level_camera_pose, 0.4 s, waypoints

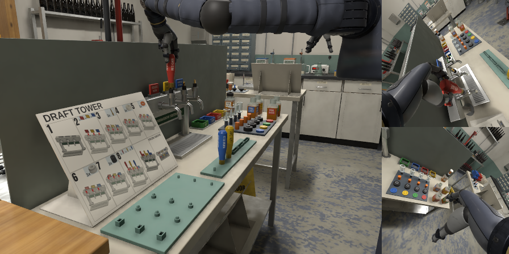R 631 7 1472, 0 100 0, -65 0 76, 96, tips 15 -12 123, 21 106 124, 4 106 125, -13 107 122, -28 104 102. L -79 36 1120, 0 100 -1, -36 0 -93, 35, tips 16 -22 124, 24 -72 125, 6 -72 125, -10 -43 57, -22 -41 52. Base. Camera 1233, 0 26 97, 100 0 0
R658502618500600500435500576096t500500500i500500500m500500500r500500500l500500500 L480509530500600499464500407035t500500500i500500500m500500500r500500500l500500500 B500500500

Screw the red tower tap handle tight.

L481509530500600501543500410038t500502500i500499500m500498500r500502507l500500506
